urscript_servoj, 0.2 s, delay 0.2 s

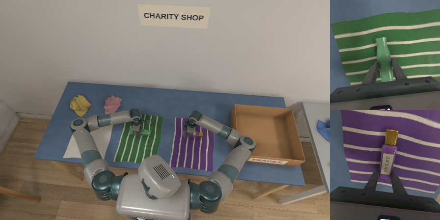R joints 66 38 -78 105 75 -82 -25, 574 -135 850, 0 19 -98, -100 0 0, 40. L joints 74 43 -90 110 -105 83 -21, 551 209 846, 0 0 -100, -100 -1 0, 45. Torso joints 732. Base. Camera -100 -79 2245, 53 7 -85, 11 -99 -2
servoj([1.1446, 0.6595, -1.3562, 1.8410, 1.3077, -1.4307, -0.4357]) # right
rq_move(176) # right
servoj([1.2897, 0.7486, -1.5766, 1.9251, -1.8398, 1.4571, -0.3694]) # left
rq_move(166) # left
set_torso([0.732])
set_base([0.000, 0.000, 0.0000])

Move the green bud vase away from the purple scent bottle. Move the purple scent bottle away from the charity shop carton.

servoj([1.1401, 0.6557, -1.3599, 1.8368, 1.3000, -1.4283, -0.4355]) # right
rq_move(185) # right
servoj([1.2849, 0.7490, -1.5783, 1.9223, -1.8449, 1.4528, -0.3715]) # left
rq_move(173) # left
set_base([0.000, 0.000, -0.0005])
